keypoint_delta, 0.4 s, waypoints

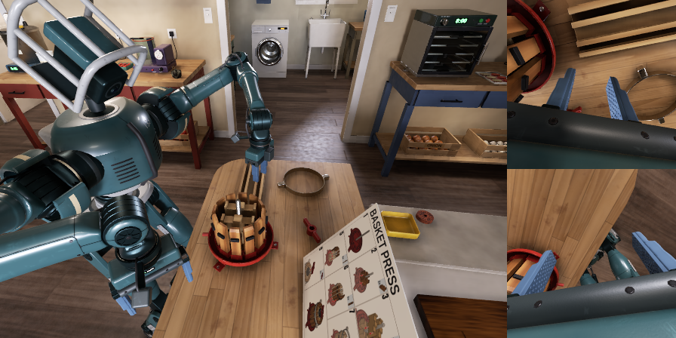R -196 500 261, 1 100 0, -83 1 -55, 106. L 10 559 703, -1 100 0, 52 1 85, 44. Base. Camera 1504, -1 61 80, 100 2 0

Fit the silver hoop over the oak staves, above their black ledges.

R500500500500501501500501501 L565557579463499509540500491 B500500500
